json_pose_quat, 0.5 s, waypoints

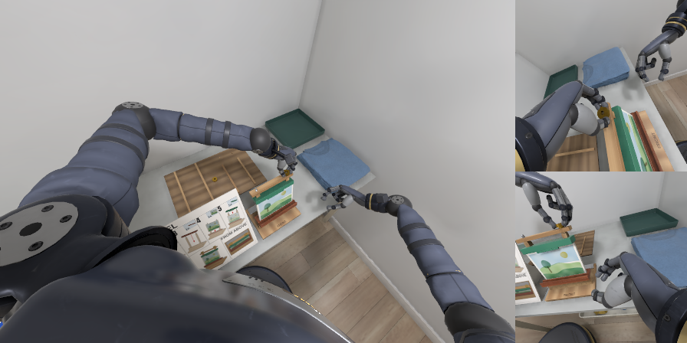R 499 -123 944, -44 62 -65, 82 58 0, 25, tips 16 27 124, 23 68 126, 7 67 125, -10 40 66, -22 39 60. L 514 67 1040, -12 -17 -98, -90 44 4, 18, tips 14 -30 124, 24 -62 125, 7 -64 125, -11 -43 56, -22 -42 51. Base. Head 22 55. Camera 117 28 1586, 53 21 -82, 38 -93 0
{"right": {"position": [0.499, -0.123, 0.944], "rotation": [0.374, -0.418, -0.805, -0.193], "gripper": 0.025, "thumb": [0.016, 0.027, 0.124], "index": [0.023, 0.068, 0.126], "middle": [0.007, 0.067, 0.125], "ring": [-0.010, 0.040, 0.066], "little": [-0.022, 0.039, 0.060]}, "left": {"position": [0.514, 0.067, 1.040], "rotation": [0.099, 0.529, -0.842, 0.041], "gripper": 0.018, "thumb": [0.014, -0.030, 0.124], "index": [0.024, -0.062, 0.125], "middle": [0.007, -0.064, 0.125], "ring": [-0.011, -0.043, 0.056], "little": [-0.022, -0.042, 0.051]}, "base": [0.000, 0.000, 0.000], "head": [0.385, 0.959]}

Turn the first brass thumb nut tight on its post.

{"right": {"position": [0.499, -0.124, 0.944], "little": [-0.021, 0.039, 0.060]}, "left": {"rotation": [0.095, 0.453, -0.885, 0.052], "gripper": 0.004, "thumb": [0.017, -0.056, 0.114], "index": [0.021, -0.049, 0.121], "middle": [0.006, -0.052, 0.120], "ring": [-0.010, -0.043, 0.056], "little": [-0.021, -0.041, 0.051]}, "head": [0.382, 0.960]}
